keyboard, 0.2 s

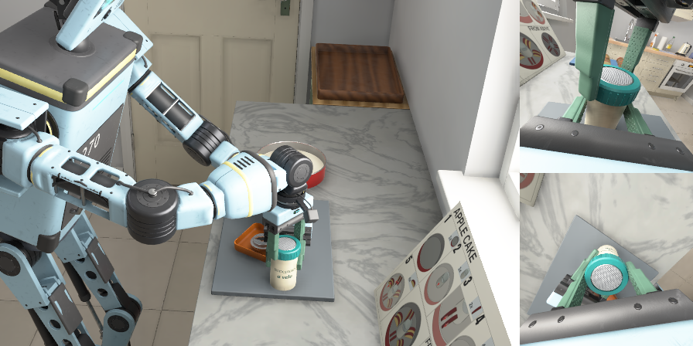R 88 926 1212, 0 100 -1, -72 0 -70, 68. L 86 970 1212, -12 20 -97, -99 1 12, 58. Camera 1045, 2 52 85, 100 -3 0

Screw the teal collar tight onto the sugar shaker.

R> e24 x10 L> x10
